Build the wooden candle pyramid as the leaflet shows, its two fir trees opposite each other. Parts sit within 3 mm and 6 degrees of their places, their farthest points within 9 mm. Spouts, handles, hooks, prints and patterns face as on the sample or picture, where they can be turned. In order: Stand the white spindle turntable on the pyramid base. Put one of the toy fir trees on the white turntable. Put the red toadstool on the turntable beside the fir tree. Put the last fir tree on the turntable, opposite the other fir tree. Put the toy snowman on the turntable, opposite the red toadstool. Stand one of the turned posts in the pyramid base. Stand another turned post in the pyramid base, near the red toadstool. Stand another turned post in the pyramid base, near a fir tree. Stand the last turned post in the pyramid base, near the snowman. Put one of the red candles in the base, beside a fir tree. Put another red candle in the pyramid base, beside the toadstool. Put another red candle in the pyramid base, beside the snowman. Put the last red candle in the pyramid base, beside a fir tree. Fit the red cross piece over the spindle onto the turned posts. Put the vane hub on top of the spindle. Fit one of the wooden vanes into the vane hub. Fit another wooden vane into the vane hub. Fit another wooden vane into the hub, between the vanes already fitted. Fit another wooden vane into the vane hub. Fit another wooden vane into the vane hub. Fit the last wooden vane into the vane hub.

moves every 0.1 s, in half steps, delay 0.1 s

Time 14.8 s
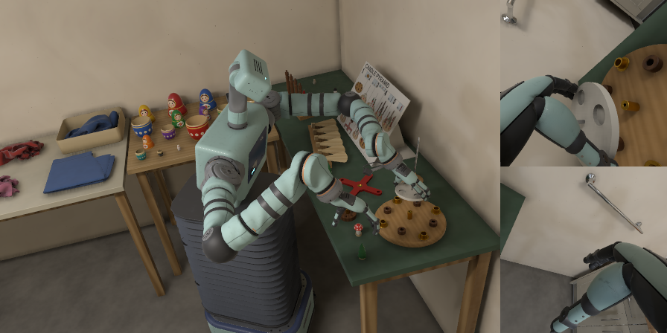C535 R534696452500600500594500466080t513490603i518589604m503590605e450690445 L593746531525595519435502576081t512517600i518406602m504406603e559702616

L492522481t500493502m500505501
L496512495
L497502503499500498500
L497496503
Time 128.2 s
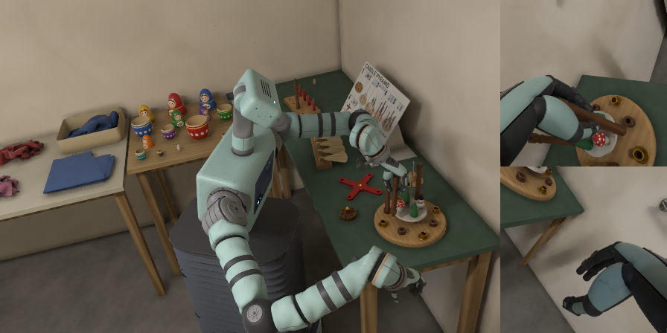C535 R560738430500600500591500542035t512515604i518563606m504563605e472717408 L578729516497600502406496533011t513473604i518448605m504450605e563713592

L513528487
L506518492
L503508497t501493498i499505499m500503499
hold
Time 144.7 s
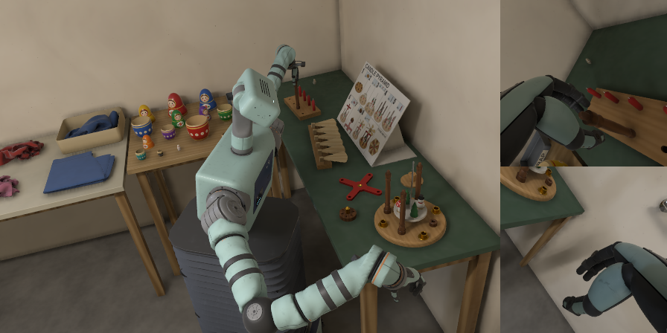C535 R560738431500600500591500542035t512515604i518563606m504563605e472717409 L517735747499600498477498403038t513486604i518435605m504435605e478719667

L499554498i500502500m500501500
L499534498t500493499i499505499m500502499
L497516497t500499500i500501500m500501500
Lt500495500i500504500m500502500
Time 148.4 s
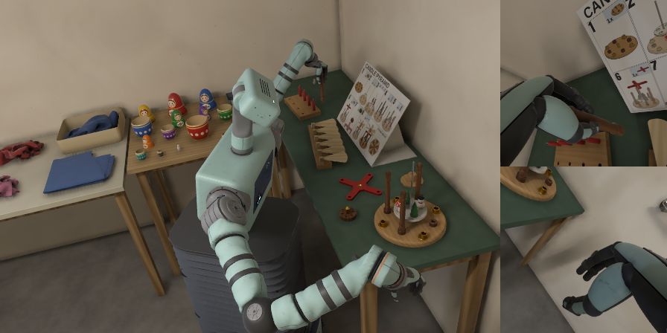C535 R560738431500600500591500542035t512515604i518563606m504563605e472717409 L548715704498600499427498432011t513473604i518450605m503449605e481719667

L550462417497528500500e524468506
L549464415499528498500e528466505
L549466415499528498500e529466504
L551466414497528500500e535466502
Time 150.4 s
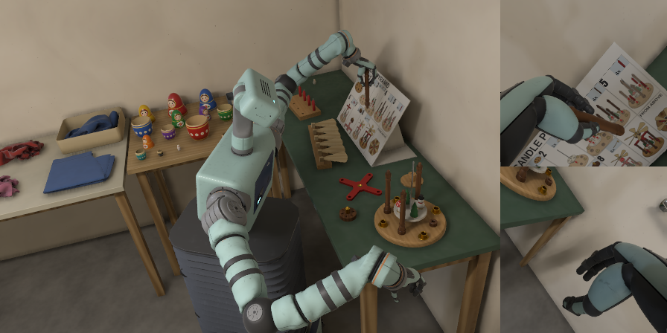C535 R561739431500600500591500542035t512515604i518563606m504563605e472717409 L582697646498600500400498491011t513473604i518450605m503449605e504696666

R496498501e499490511 Le493482504
Re497490513 Le490478503
R497502500e499486514 Le488476505
Re498484517 Le488474505
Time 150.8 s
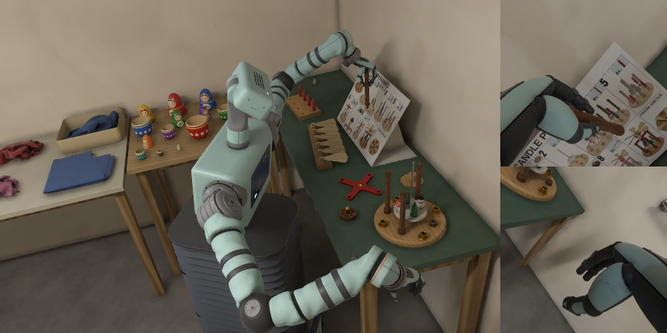C535 R560738431500600500591500542035t512515604i518563606m504563605e470714411 L582697647498600500400498491011t513473604i518450605m503449605e501691667

Re497482518 Le488472505
Re497480518 Le487470506
Re497480518 Le488468505
R497498500e497480518 Le488470505
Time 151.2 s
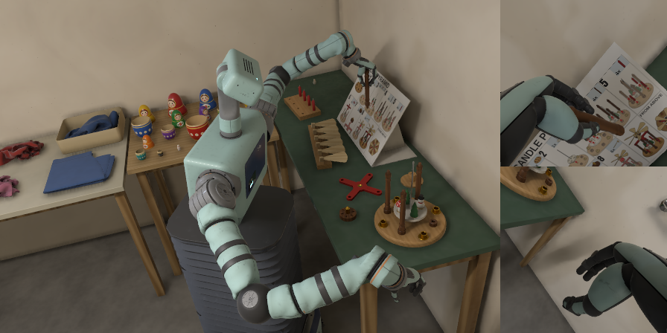C535 R560739431500600501591500542035t512515604i518563606m504563605e469710415 L582697647498600500400498491011t513473604i518450605m503449605e498685668

Re497478518 Le490472503
Re498478517 Le491474502
Re500480516 L497496500500502500500e491476502
R497498500e499484514 Le494478502
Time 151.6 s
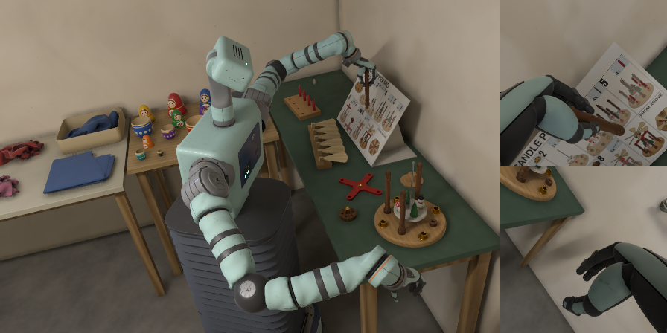C535 R560739431499600501591500542035t512515604i518563606m504563605e468706417 L582697647498600500400498491011t513473604i518450605m503449605e496681669

Re500484513 Le496482501
R497496500e500486510 L496496498e497486500
Re501490507 Le498488501
L497494500
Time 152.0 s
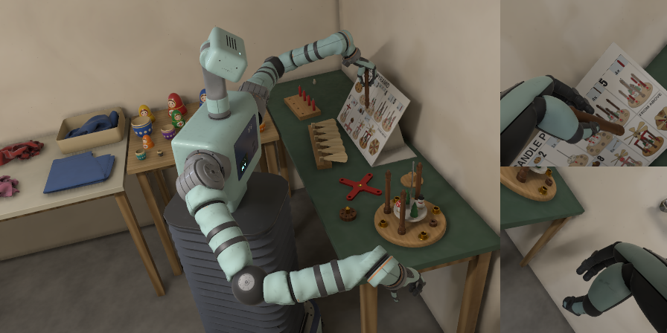C535 R560738431500600500591500542035t512515604i518563606m504563605e468702420 L582697647497600500400497492011t513473604i518450605m503449605e494677669

hold
hold
hold
hold
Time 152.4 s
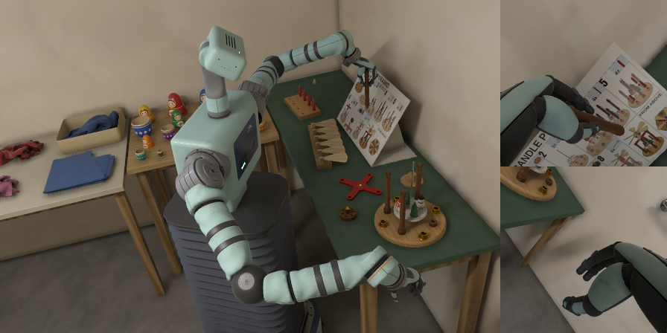C535 R560739431500600500591500542035t512515604i518563606m504563605e468702420 L582697647497600500400497492011t513473604i518450605m503449605e494676669

L500498484
L507500465
R499496498 L518502443500498500500
L524506423
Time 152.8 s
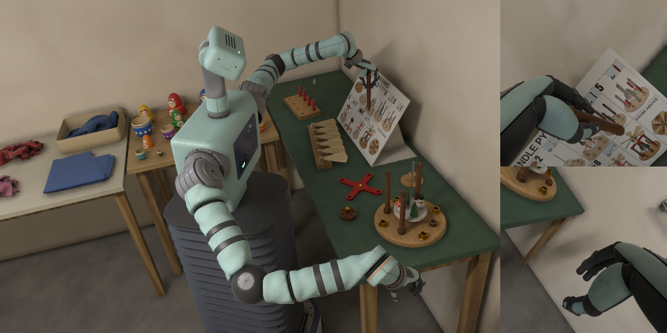C535 R560738431500600500591500542035t512515604i518563606m504563605e468702420 L585698640497600500400497491011t513473604i518450605m503449605e497672668

L528508412500498500500
L530508410e551412471
L525506424499496498500e551446471
L521504438e550514479
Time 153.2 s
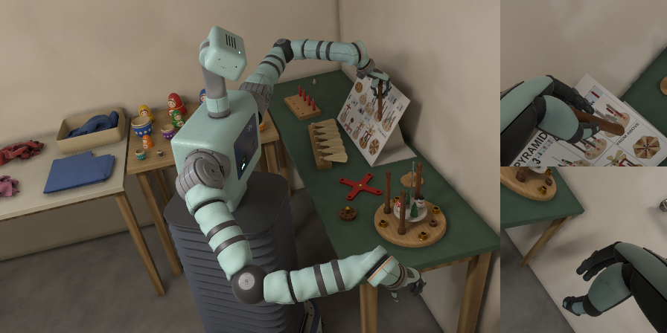C535 R561738431500600500591500542035t512515604i518563606m504563605e468702420 L591701623497600501401497490011t513473604i518450605m503449605e506659664

L521504441e559556477
L525508430499498498500e567574468
L531512415
L533512402499498498500
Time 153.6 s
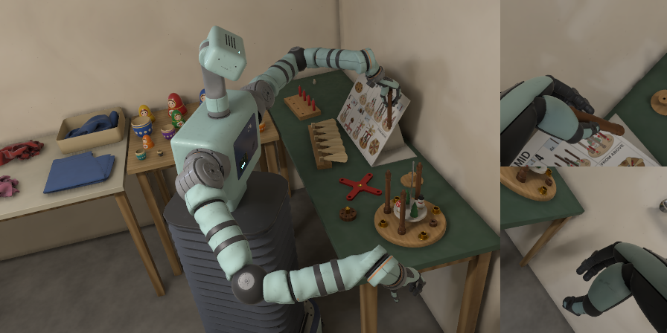C535 R560738431500600500591500542035t512515604i518563606m504563605e468702420 L596703609497600500401497488011t513473604i518450605m503449605e518667659

L533510399499498498500
L531512399499498498500
L529514400499498498500
L526514403
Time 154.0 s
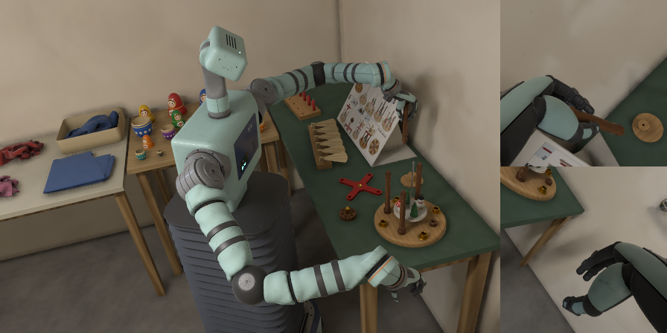C535 R561738431500600500591500542035t512515604i518563606m504563605e468702420 L605708584497600499401497486011t513473604i518450605m503449605e538680639

L523516403499496498500
L522518401
L519520401
L515522402499498498500
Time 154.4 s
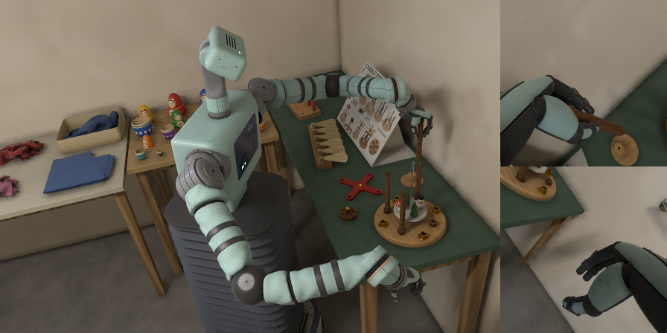C535 R560738431500600500591500542035t512515604i518563606m504563605e468702420 L611712562497600499401497484011t513473604i518450605m503449605e548684620

L510524403499496498500
L506528404
L502530405499498498500
L496536407
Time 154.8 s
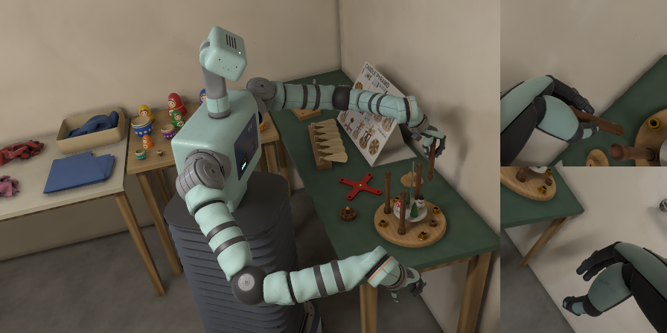C535 R560738430500600500591500542035t512515604i518563606m504563605e468702420 L613719540497600499402497482011t513473604i518450605m503449605e552687600

L488544411
L482548422
L478550435
L479546455
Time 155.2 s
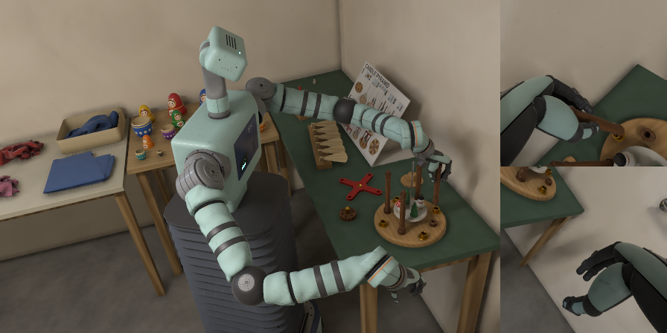C535 R560738430500600501591500542035t512515604i518563606m504563605e468702420 L610729521497600499402497482011t513473604i518450605m503449605e550691584

L482536476t503488496i499509497m501505498
L490520491
hold
hold
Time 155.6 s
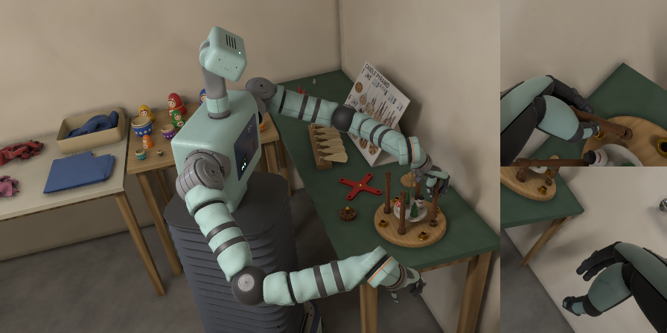C535 R560738430500600501591500542035t512515604i518563606m504563605e468702420 L608735518497600499402497482011t514473604i518450605m504449605e549693580

hold
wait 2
L498498507
hold
hold
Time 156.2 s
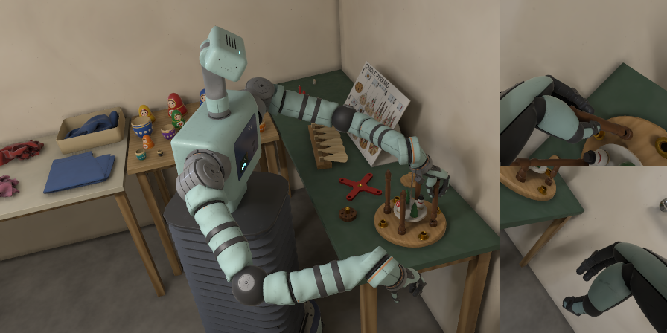C535 R560738430500600501591500542035t512515604i518563606m504563605e468702420 L608735518498600499402497482011t514473604i518450605m504449605e549693581

hold
L500500503503500500500
L501504502t500488496
L500506500503500500500
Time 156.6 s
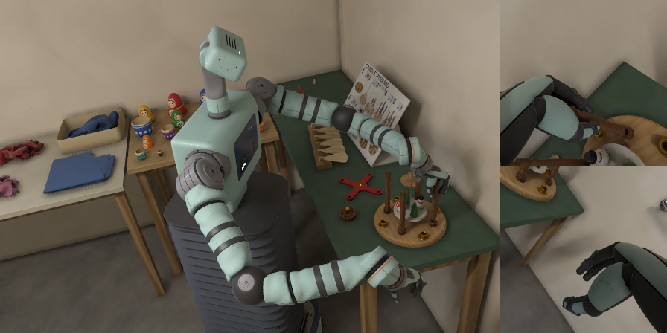C535 R560738430500600501591500542035t512515604i518563606m504563605e468702420 L608736518497600500402497482011t514473604i518450605m504449605e549693580

L498506501
L497506503
L497508503
hold
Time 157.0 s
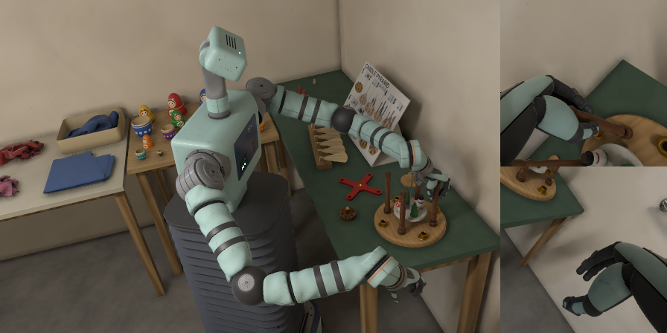C535 R560738430500600501591500542035t512515604i518563606m504563605e468702420 L608738518497600501402497482011t513474604i518450605m504449605e549694579

hold
hold
hold
L500510503
L500518503
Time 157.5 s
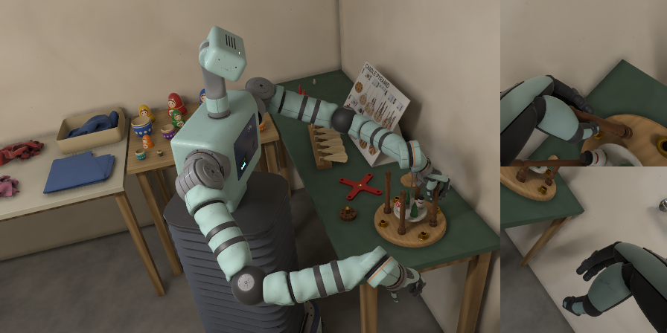C535 R560738430500600501591500542035t512515604i518563606m504563605e468702420 L608738518497600501402497482011t513474604i518451605m504449605e549694579

L498522504
L499526506
L502528506
L502526506
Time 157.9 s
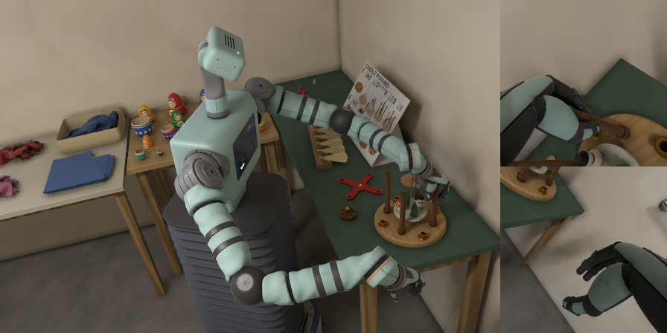C535 R560738430500600501591500542035t512515604i518563606m504563605e468702420 L608741518498600500402498482011t514474604i518452605m504450604e548695578

Li499506497m500503499
L499518506
hold
hold
L498506504
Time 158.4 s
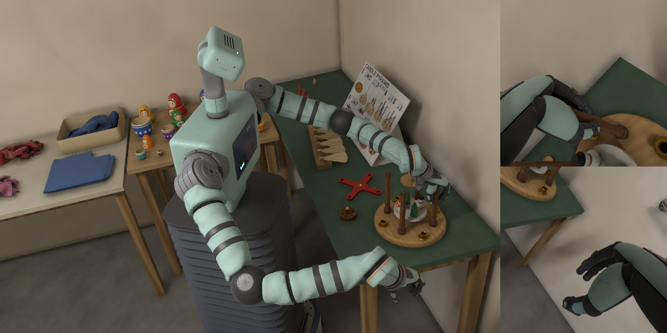C535 R560738430500600501591500542035t512515604i518563606m504563605e468702421 L608742518497600500402497482011t514475604i518452604m504450604e548695578

L498498504t500489497i500505499m500502500
L498498504t500497500i500502500m500501500
Lt500501500i500500499m500500499
Lt500501500i500499500m500499500
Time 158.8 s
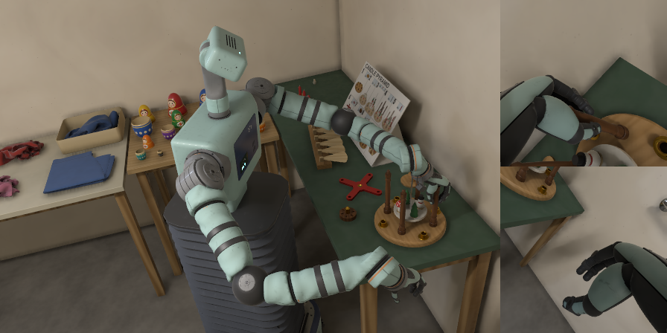C535 R561739430500600501591500542035t512515604i518563606m504563605e468702420 L609741518497600500402497482013t514476605i518451604m504450604e548695579

Lt500502500i500498500m500498500
Lt500502500i500498500m500497500
Lt500506500i500493500m500493500
Lt499507500i500490501m500491501
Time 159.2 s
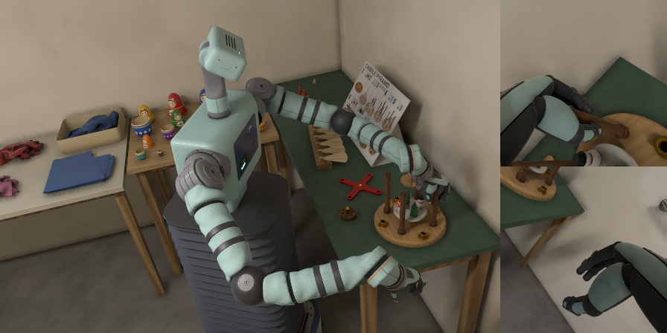C535 R560738430500600501591500542035t512515604i518563606m504563605e468702420 L608741518497600501402497482019t514479605i518448604m504446604e548695579

Lt499505500
Li500494501m500495501
Lm500498500
hold
L497496503
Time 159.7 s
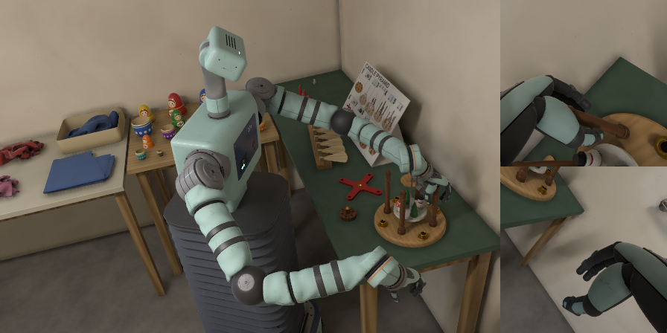C535 R560738430500600501591500542035t512515604i518563606m504563605e468702420 L608741518497600501402497482033t513484605i518438605m504438605e548695579

L497482503
L500462503
L500436503e511470501
L497416503e513460500
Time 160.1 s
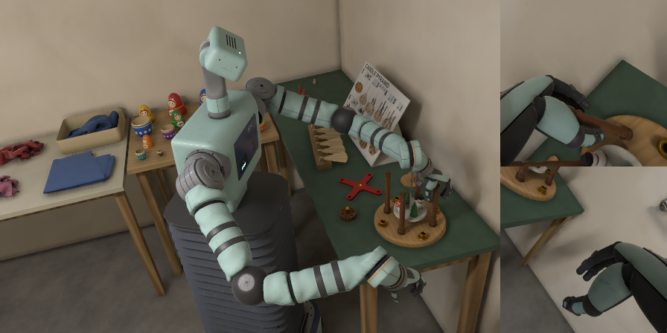C535 R560738430500600501591500542035t512515604i518563606m504563605e468702420 L608734518497600501402497482033t513484605i518438605m504438605e549692579

L497414503
L498426507
L499444524
L499456545
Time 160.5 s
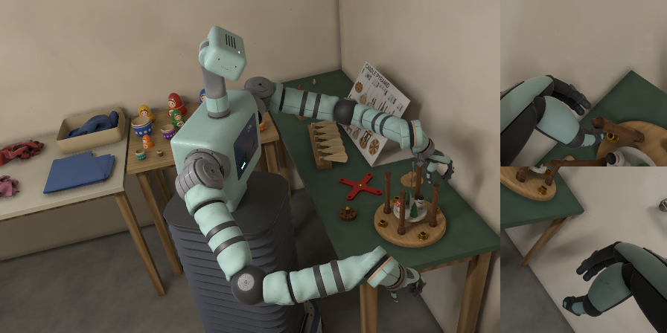C535 R560738430500600501591500542035t512515604i518563606m504563605e468702420 L608720519497600501402498482033t513484605i518438605m504438605e551687580

L492470575
L481482596
L470492605500498500500
L462500604499498498500
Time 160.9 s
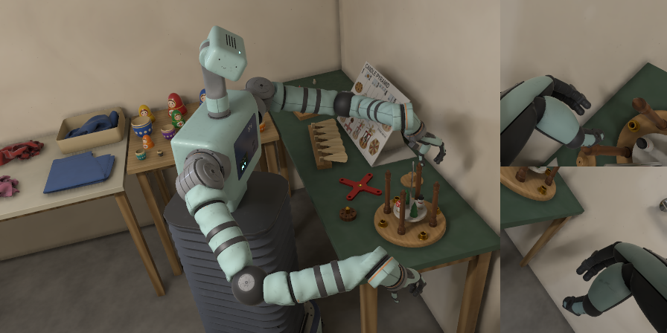C535 R560738430500600501591500542035t512515604i518563606m504563605e468702420 L606714535498600500402498482033t513484605i518438605m504438605e552687594

L452506599500500497500
L445508593
L441508583
L444508570
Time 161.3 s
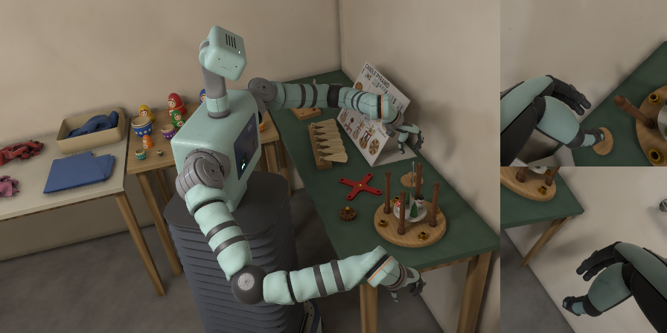C535 R560738431500600501591500542035t512515604i518563606m504563605e468702420 L594716558500600500402500482033t513484605i518438605m504438605e545690622

L458510553
L473508536
L486504517
L494500505500500500500
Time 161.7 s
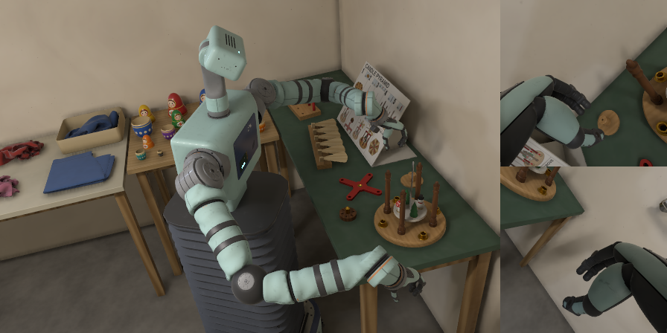C535 R560738431500600500591500542035t512515604i518563606m504563605e468702421 L588718566500600500402500482033t513484605i518438605m504438605e541690632

hold
hold
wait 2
L499498498
hold
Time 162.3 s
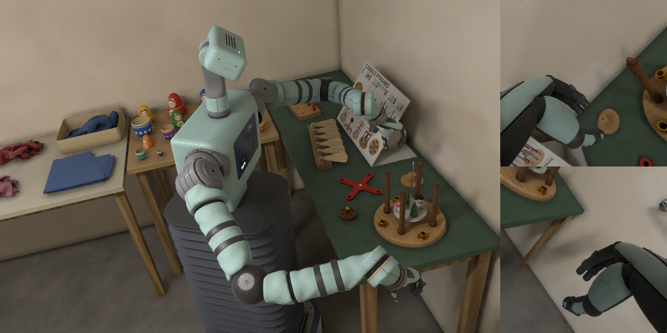C535 R560738431500600500591500542035t512515604i518563606m504563605e468702420 L587718566500600500402500482033t513484605i518438605m504438605e541690632

hold
hold
B501496502
B502487508
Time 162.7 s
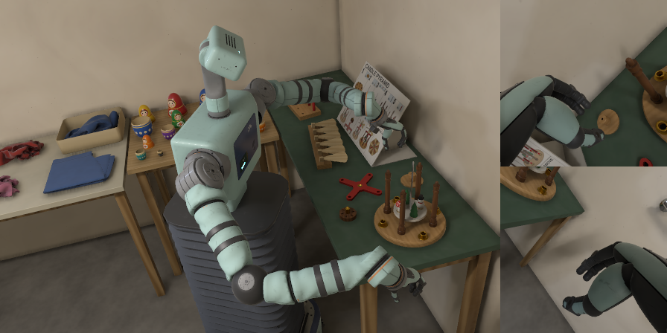C535 R561738431500600500591500542035t512515604i518563606m504563605e468702420 L588718566500600500402500481033t513484605i518438605m504438605e541690631

B503478514
B503478513
L494494489 B502489507
B499505505
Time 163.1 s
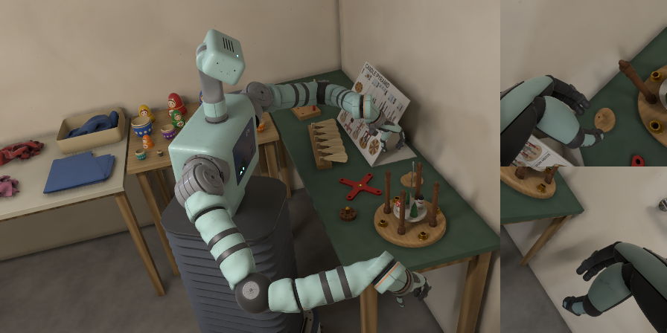C535 R562739424500600501589500545035t512515604i518563606m504563605e471702413 L585717561500600501402500478033t513484605i518438605m504438605e536690627

B495522510
B492537518
B489547523
B487553526
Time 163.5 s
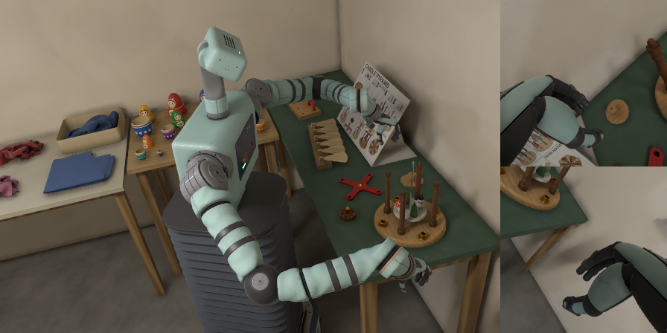C535 R569738447500600500587500549035t512515604i518563606m504563605e478701429 L585718585500600500404500473033t513484605i518438605m504438605e532690646

B486555528
B487552527
B489545523
B492534517
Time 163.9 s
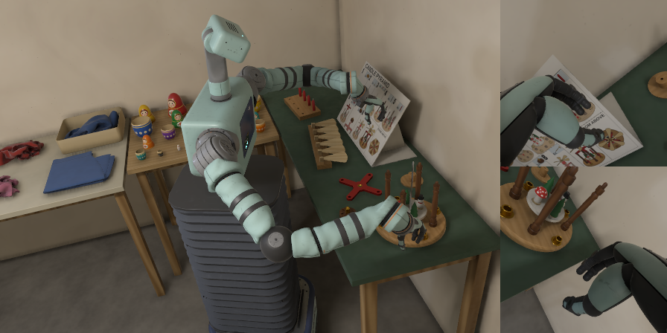C535 R576738481500600500583500556035t512515604i518563606m504563605e487702455 L581718619500600500406500466033t513484605i518438605m504438605e525690675

B496520511
hold
hold
hold
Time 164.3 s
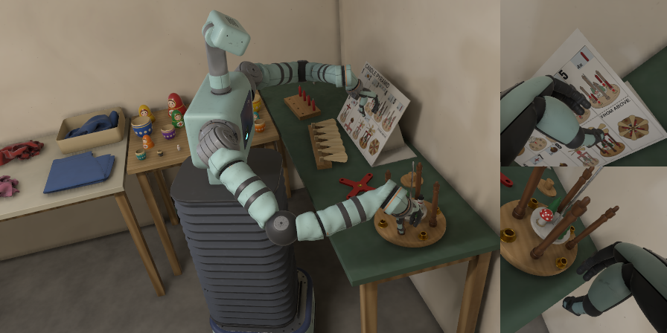C535 R578738488499600500582500558035t512515604i518563606m504563605e489702461 L580718626500600500407500464033t513484605i518438605m504438605e523690681

hold
hold
hold
hold
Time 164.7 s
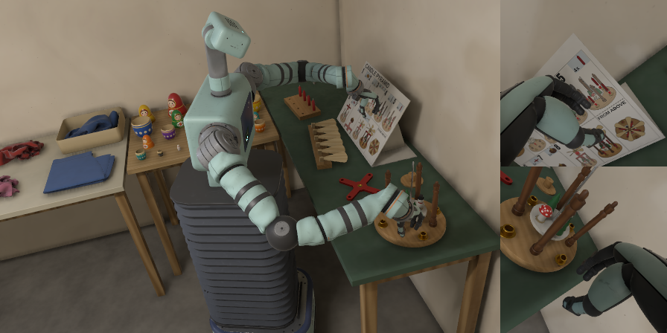C535 R578738488500600500582500558035t512515604i518563606m504563605e489702461 L580718626500600500407500464033t513484605i518438605m504438605e522690682

hold
hold
hold
Li500499500
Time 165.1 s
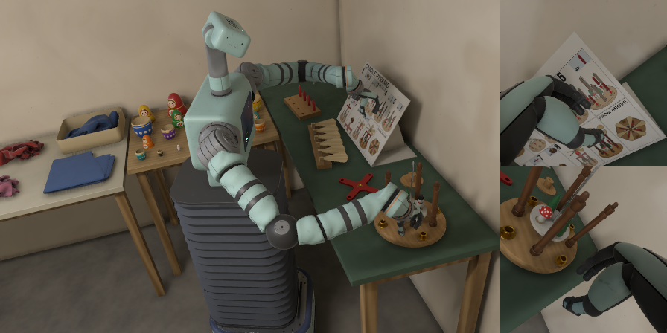C535 R578738487500600500582500558035t512515604i518563606m504563605e489702461 L580718626500600500407500464033t513484605i518438605m504438605e522690682

Lt499505501i499493501m500505497
Lt499514501i497484501m500518485
Lt500522500i496478499m501525468
Lt500522498i496481498m501517467
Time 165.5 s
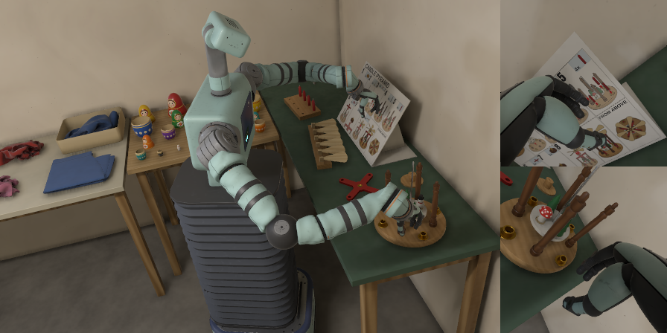C535 R578738487500600500582500558035t512515604i518563606m504563605e489702461 L580718626500600500407500464044t512496606i515423607m504456590e522690682

Li497488497m501507474
Lm501502489
Lm501501494
hold
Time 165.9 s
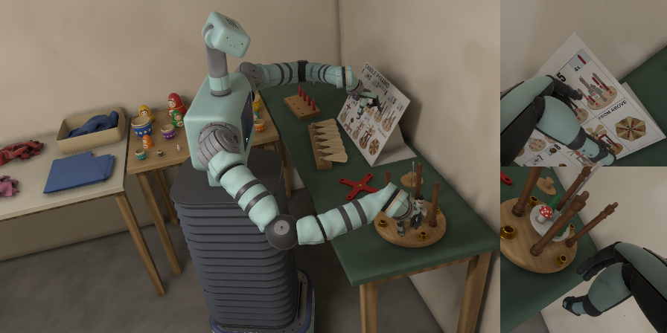C535 R578738487500600500582500558035t512515604i518563606m504563605e489702461 L580718626500600500407500464059t512510603i513414605m505464565e522690682

Li500497499
hold
hold
hold
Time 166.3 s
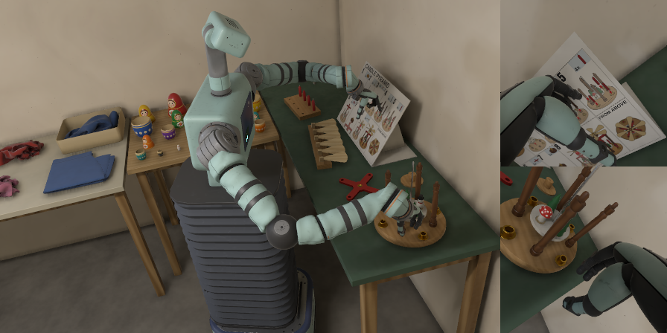C535 R578738487500600500582500558035t512515604i518563606m504563605e489702461 L580718626500600500407500464061t512510603i513411604m506464563e522690682

hold
L491500518t500491501i500504501
L484504537t500486501i500510501
L475508560t500485501i500512501
L467512582t500488500i500510500
